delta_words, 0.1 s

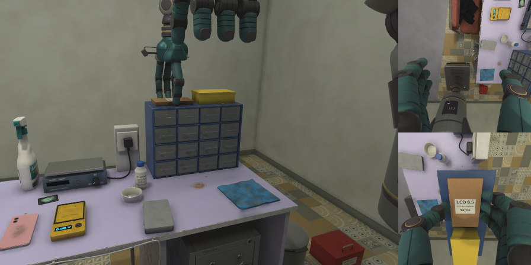R -107 177 1107, 0 100 -1, -37 1 93, 87, tips 0 -57 232, 37 58 235, 0 58 235, -37 58 235. L -5 -43 522, 0 100 0, -37 0 93, 202, tips 0 120 232, 37 -117 234, 0 -117 234, -37 -117 234. Camera 1257, 1 29 96, 100 -3 0

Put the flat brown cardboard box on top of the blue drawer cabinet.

R up 1 tipaway 0 open 1t500499500i500500500m500500500r500500500 L right 0 tipaway 0
